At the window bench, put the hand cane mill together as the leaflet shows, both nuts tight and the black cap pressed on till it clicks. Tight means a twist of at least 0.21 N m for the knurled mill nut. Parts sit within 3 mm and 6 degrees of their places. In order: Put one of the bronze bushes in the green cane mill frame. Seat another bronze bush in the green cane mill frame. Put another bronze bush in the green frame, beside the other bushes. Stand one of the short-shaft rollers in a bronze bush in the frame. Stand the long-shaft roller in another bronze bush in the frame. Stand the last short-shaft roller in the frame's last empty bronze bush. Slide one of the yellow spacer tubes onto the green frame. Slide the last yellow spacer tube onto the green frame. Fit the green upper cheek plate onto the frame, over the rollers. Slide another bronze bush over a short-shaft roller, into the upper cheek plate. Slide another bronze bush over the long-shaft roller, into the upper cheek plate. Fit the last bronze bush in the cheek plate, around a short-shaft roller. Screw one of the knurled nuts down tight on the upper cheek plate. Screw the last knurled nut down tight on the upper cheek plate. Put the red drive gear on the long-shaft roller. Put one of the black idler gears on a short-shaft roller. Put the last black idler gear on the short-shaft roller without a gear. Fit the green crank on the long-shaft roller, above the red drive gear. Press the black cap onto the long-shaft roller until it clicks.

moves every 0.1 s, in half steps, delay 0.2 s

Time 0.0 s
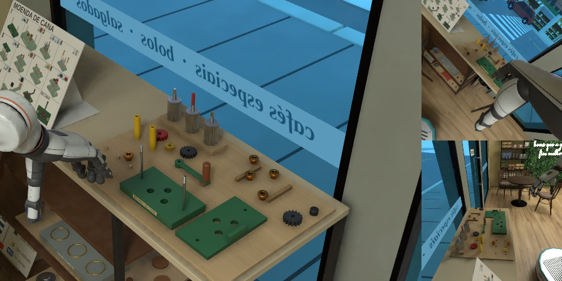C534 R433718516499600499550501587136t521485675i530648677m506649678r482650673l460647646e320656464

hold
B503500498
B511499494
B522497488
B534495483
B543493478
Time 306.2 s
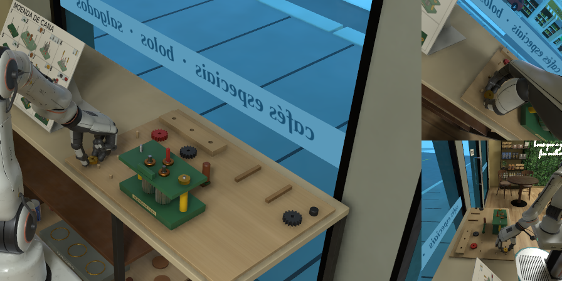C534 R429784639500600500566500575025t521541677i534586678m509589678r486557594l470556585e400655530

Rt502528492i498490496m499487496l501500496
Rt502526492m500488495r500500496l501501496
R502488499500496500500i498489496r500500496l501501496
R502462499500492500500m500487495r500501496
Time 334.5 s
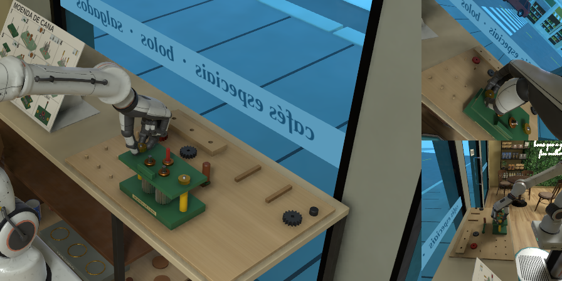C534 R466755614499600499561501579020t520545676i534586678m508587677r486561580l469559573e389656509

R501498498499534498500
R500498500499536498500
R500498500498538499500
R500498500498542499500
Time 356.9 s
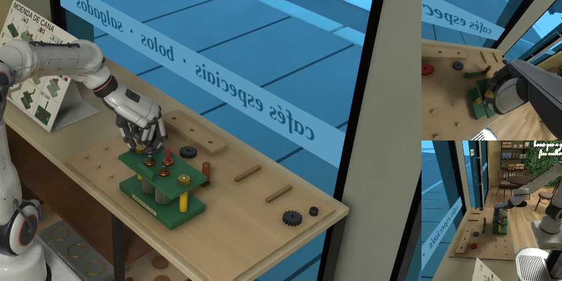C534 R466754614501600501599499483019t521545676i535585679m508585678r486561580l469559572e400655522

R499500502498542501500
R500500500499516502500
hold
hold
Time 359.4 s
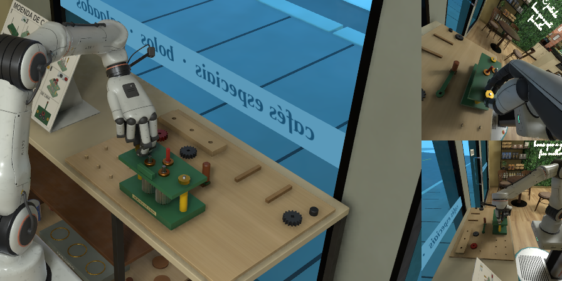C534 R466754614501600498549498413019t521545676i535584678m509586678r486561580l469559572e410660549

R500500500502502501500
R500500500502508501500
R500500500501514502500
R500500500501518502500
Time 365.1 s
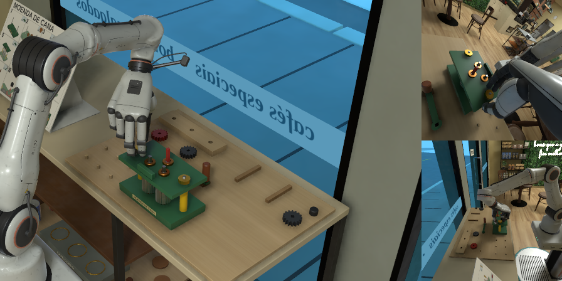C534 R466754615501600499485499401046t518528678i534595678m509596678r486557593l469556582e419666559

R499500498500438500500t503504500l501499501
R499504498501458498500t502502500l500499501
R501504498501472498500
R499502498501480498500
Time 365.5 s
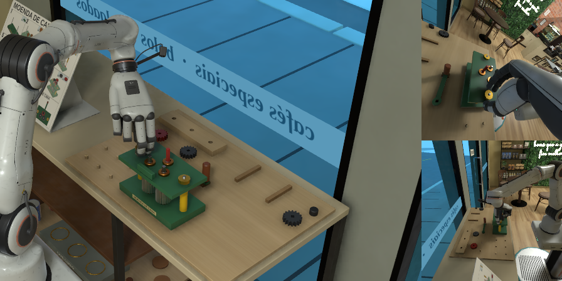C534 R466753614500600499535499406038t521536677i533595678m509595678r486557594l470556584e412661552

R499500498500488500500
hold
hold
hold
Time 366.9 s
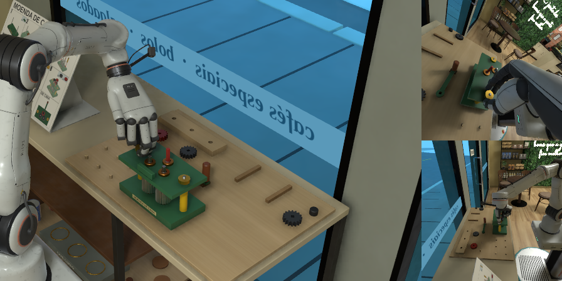C534 R466754614501600499550498413024t522541677i534586679m509586679r486557594l469555585e410659548

Rt503534488i497485494m499486493r500500496
Rm499485493r500500496l501501496
Rr500500496
Rt504532489r500501496l501501497
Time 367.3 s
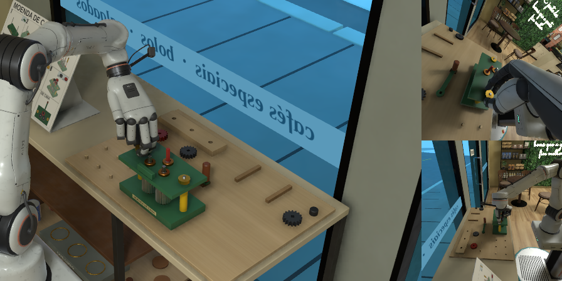C534 R466754614501600499550498413019t521545677i534586678m509586678r486557590l470556581e410659548

Rr500501496l500501497
hold
R501500496502506501500m500485494r500501496l500501497
R501500498502514501500
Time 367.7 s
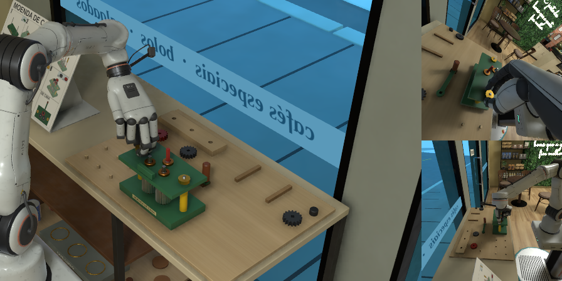C534 R466754614501600499550499413019t521545677i534586678m508586678r486558585l470557577e410659548

R501500498500516500500i497485495r499501497l500501497
R501500498500516500500
R501500498500516500500r499502498
R501500496500516500500
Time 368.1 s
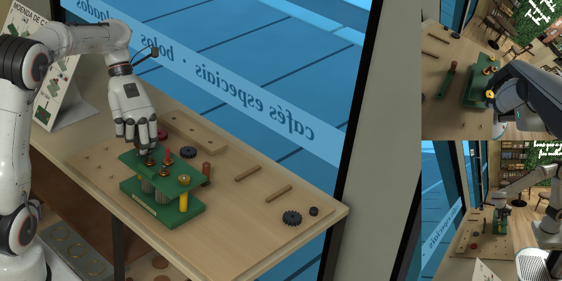C534 R466754614501600499543499410019t520545677i534585678m508586678r486559581l469559574e411660550

R499500496500512500500
Rt509532489m500484493r500501499
R499500498
hold
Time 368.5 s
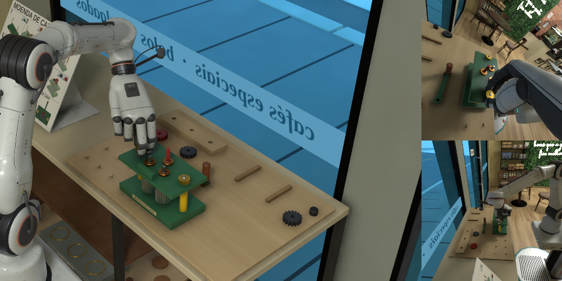C534 R466754614501600499534499406019t518545676i534585678m508587678r485560580l469559572e412661552

hold
R501500498500508500500
R501500498500514500500t510532489
R501500498502516501500
R499500496502518501500
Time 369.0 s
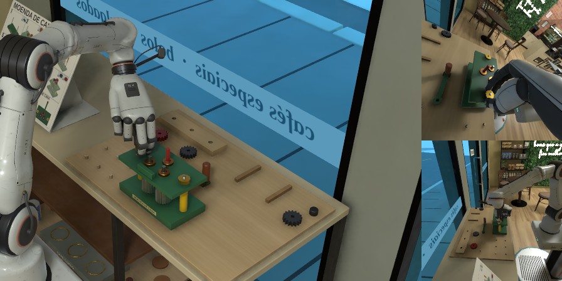C534 R466754614501600499532498405020t518545677i534585678m510587678r486561580l469559572e412661553

R499500496500518500500t512532489m498482492
R501500498500518500500
Rt514533488
hold
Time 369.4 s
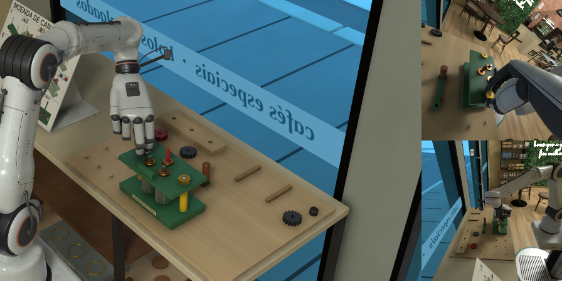C534 R466754614501600499521499402020t517545676i534585678m509587678r486561580l469559572e414662555

hold
R499498496500510500500
R501498496500516500500t515532488i496485494
R501498496502520499500
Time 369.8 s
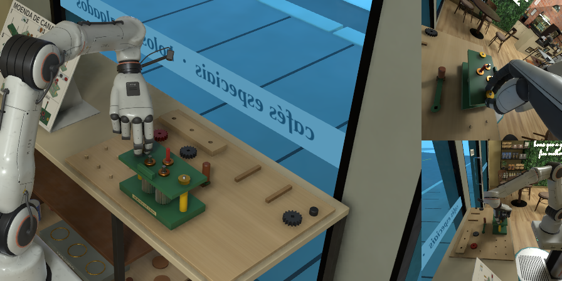C534 R466754614501600499517499401019t517546676i534585678m508587678r486561580l469559572e415663556

R501498496502518499500t517533488
R501498498500512500500
Rt519533488i497483494m500485493
hold
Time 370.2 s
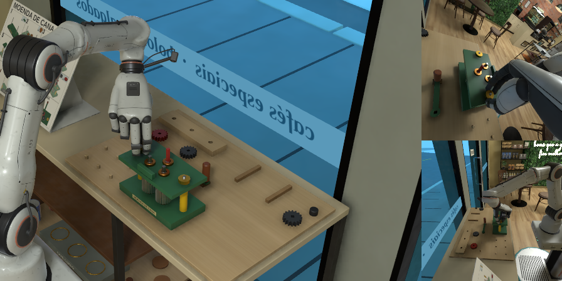C534 R466754614501600499506499400019t515545676i534586678m508586678r486561580l469559572e416664557

hold
R505498497501510498500
R503498497501516498500t519533488i496482494
R503498497500518500500
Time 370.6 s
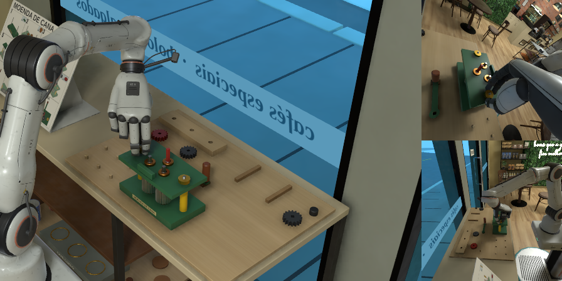C534 R466754614500600499505499400019t517545676i534586678m509585678r486561580l469559572e416664557

R504498499500518500500t521534488
R506500500501512498500
hold
hold
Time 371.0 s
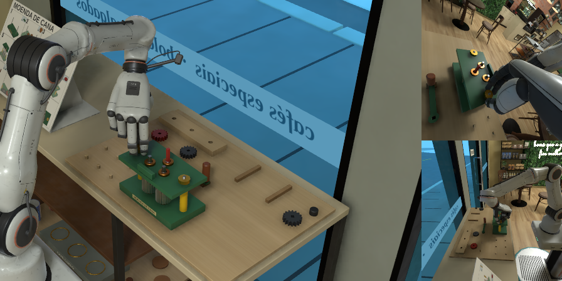C534 R465754614500600499494499400018t516545676i535587678m509584677r486561580l469559572e418665558

R507498498t515526492i496486495m499490496
R507498496t506509498i499495499m500497499
Rt500499500i500501500m500501500
Rt501499500
R505498497t500498500i500502500m500501500
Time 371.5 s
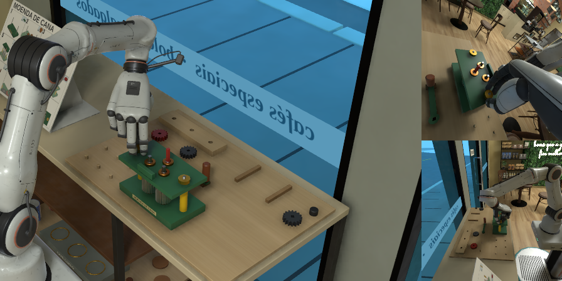C534 R465754614500600499494499400018t515546676i534587678m508584677r486561580l469559572e418665558

R503496497500496500500t501498500i500503500m500502500
R503492497500466500500t502495500i500506500m500505500r500499502l500499502
R501488498500436500500t505493500i500507500m501509500r500496504
R497494497501430498500t505495500i499504500m501509500r500497508l501497507
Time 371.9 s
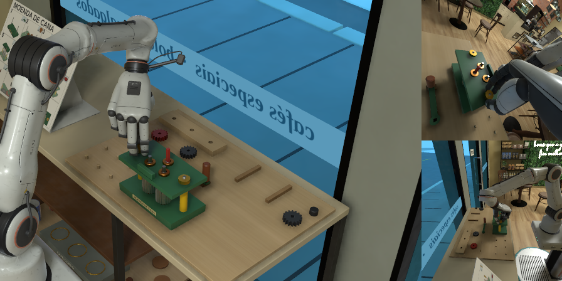C534 R466754614500600499493499400025t515542677i535589678m508587678r486561580l469559572e418665558

R497502497501440498500t504499500m500504500r500499506l501498505
R499504498501458498500r500500504l502497505
R500502500500474500500r500500503l501498504
R501500498500488500500r500500503
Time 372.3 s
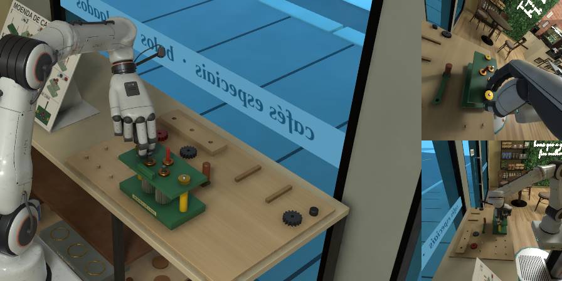C534 R466754614501600499539499408038t520536677i534595678m509597678r486557587l469556578e411660551

R501498498500494500500r500500503
R501498498r500500503l500501502
Rt501500500r500500503
Rl500501502
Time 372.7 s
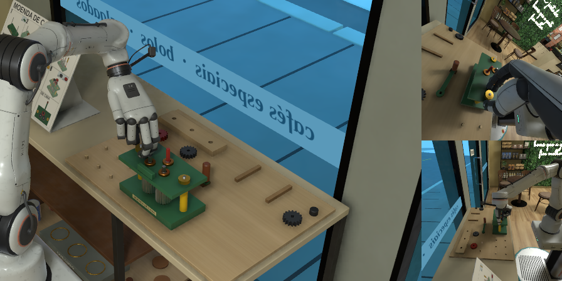C534 R466754614500600499550499413036t521537677i534595678m509595678r486557590l470554582e410659548

Rm501500501
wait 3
R501500496
hold
hold
R501498498m499501500
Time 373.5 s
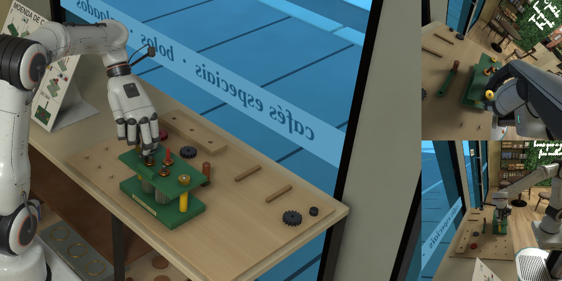C534 R466754614501600499550499414036t521537677i534595678m509595678r486557593l469555584e410659548

hold
Rm499501499
Rt500504500i500495500m500495500
Rt500505500i500494500
R499500498t500505500i500494500
Rt500504500i500494500m500494500
Rt500504500i500494500m500494500
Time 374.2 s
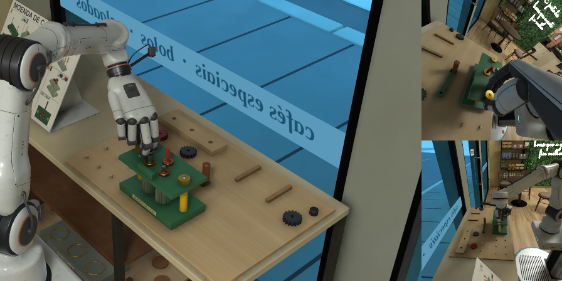C534 R466754614501600499550499414029t521540677i534591678m509591678r486557593l469555584e410659548

Rt500499500i500494500m500494500
R501500498t500507498i499495498m500496498
Rt501520494i498491496m500492495r500500496l501501497
Rt503531489i497487494m499487493l501501496
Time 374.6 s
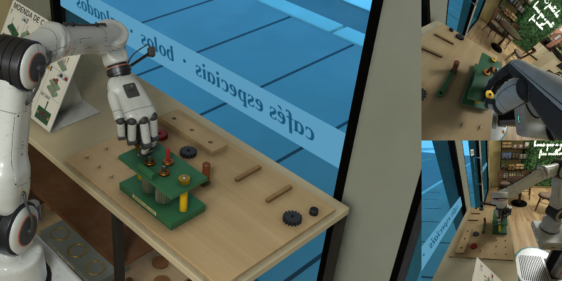C534 R466754614501600499550499414023t522542677i534586679m509587679r486557593l469555584e410659548

Rt503531489i497486495r500500496
Ri497485495m499486494r500500496l501501496
Rr500500496
Rr500501496l501501497
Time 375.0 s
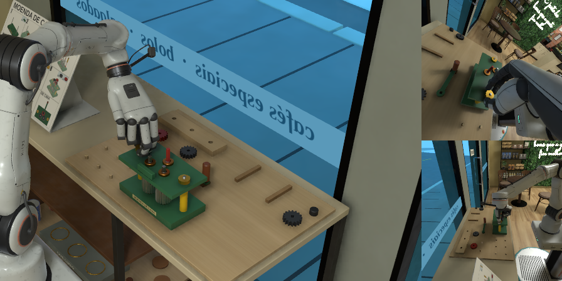C534 R466754614501600499550499414019t521545676i534585678m508586677r486557590l470556581e410659548

Rr500501496l500501497
hold
R501498496502502501500r499501496l500501497
R501498496502508501500
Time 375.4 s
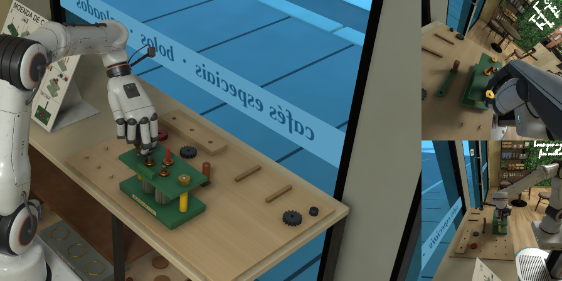C534 R466754614501600499550499414019t521545676i533585678m508586677r486558585l470558577e410659548

R501498498500514500500i498485495r499501497l500501497
R501498498500516500500
R501498496500518500500r500502498
R501498496500518500500
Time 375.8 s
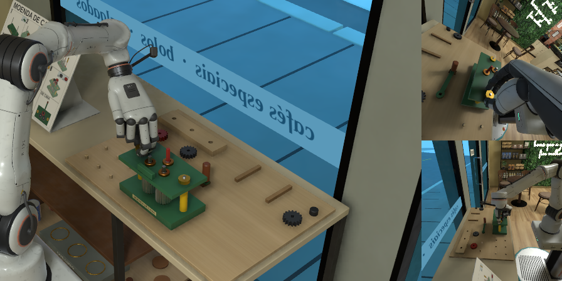C534 R466754614501600499546499411019t520545676i534585678m508586678r486559581l469559573e410660549

R499498498500514500500
R499498498502508501500t507530490r500501500
hold
hold
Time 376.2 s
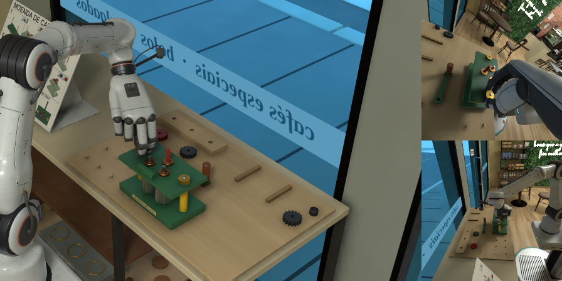C534 R467754614501600499535498406019t518545676i534584678m508587678r486560579l469559572e412661552

Rt509530490
R499498498500502500500
R499498498500506500500
R501498498500512500500
R501498498500516500500
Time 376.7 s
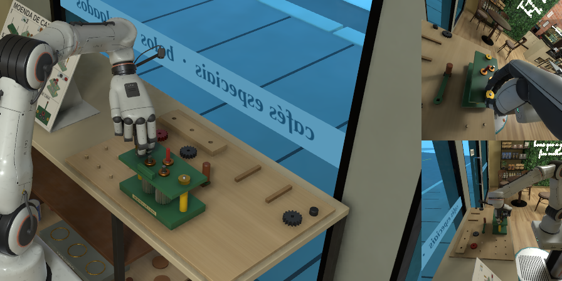C534 R466754614501600499534499406019t518545676i534584678m508587678r486561580l469559572e412661552

R501498498500518500500
R501498496502518501500t511530490m500484493
R501498496502518501500
R501498498500514500500
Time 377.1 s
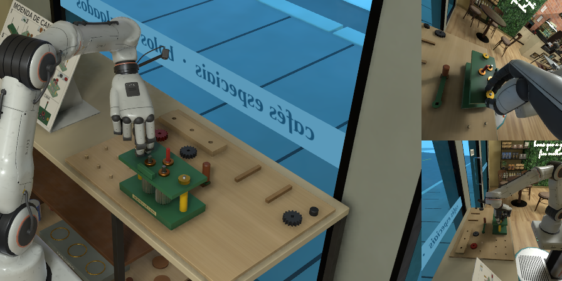C534 R467754614501600499525498403019t517545676i535584678m508587678r486561580l469559572e413662554

R501498498t514530489
hold
hold
R501498498502508501500t515530489i496487495m498482492
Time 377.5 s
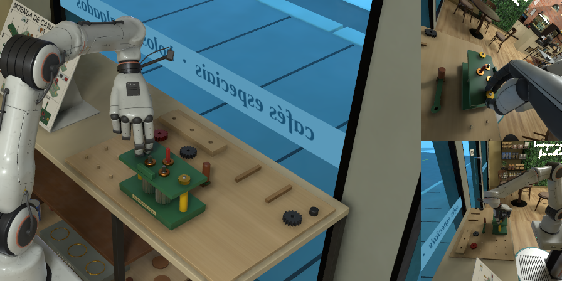C534 R467754614501600499517498401019t516545676i535583677m510588678r486561580l469559572e415663556

R501498496502516501500
R501498496500520500500t516530489
R497498497500518500500t506529490
R494498498t498524492m500482492
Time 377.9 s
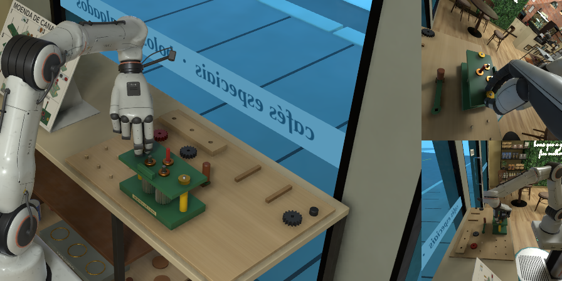C534 R467754614501600499514499401019t520545676i534583677m509588678r486561580l469559572e415663556

Rt490516494m500485493
Rt489510497i499490497m500484494
hold
Rt494509497
